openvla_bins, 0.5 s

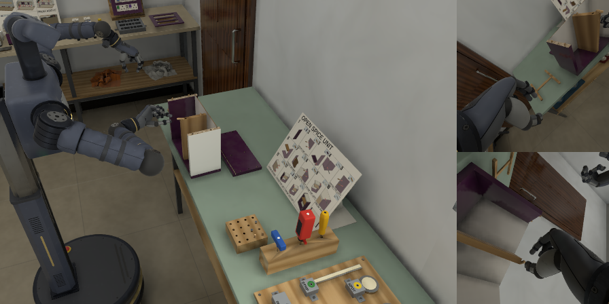R -253 -143 1752, 100 2 3, 0 -73 69, 8, tips 15 30 124, 15 63 125, 6 44 75, -10 40 66, -21 39 59. L -454 -391 1957, -1 78 62, -99 8 -11, 36, tips 15 -21 124, 23 -72 125, 6 -72 125, -10 -40 66, -22 -39 60. Base. Camera 2086, 1 -78 -63

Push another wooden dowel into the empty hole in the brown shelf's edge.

132 128 128 128 128 128 22 128 128 128 128 128 128 128 128 128 128 128 128 128 128 128 128 128 128 128 128 128 95 128 128 128 128 128 128 128 128 128 128 128 128 128 128 128 128 128 128
